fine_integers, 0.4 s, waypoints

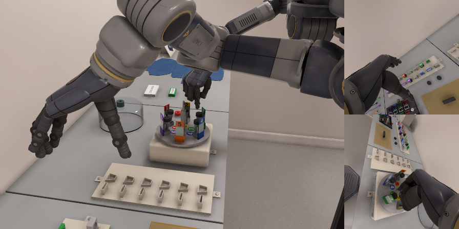R 382 -253 176, 0 0 -100, 50 87 0, 0, tips 21 44 81, 16 55 126, 7 44 74, -10 40 67, -23 38 60. L 497 342 359, 0 0 -100, -100 0 0, 96, tips 15 12 123, 21 -106 124, 4 -106 125, -13 -107 122, -28 -104 102. Base. Camera 301 710 612, 16 -88 -44, -98 -18 1
38203,-25259,17643,8083,30331,-11,0,2106,4439,8065,1617,5452,12628,657,4405,7426,-1021,3967,6657,-2266,3834,5985,49702,34234,35937,-22210,22215,50,9600,1507,1197,12309,2108,-10565,12424,400,-10618,12530,-1252,-10691,12154,-2812,-10437,10222,0,0,0

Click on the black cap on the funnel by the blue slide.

38230,-20751,15597,8071,30352,11,0,2165,4427,8104,1720,4836,12467,659,4405,7418,-1023,3968,6648,-2248,3843,6041,49745,34309,35888,-22213,22218,26,9600,1507,1197,12309,2108,-10565,12424,400,-10618,12530,-1252,-10691,12154,-2812,-10437,10222,8,10,4
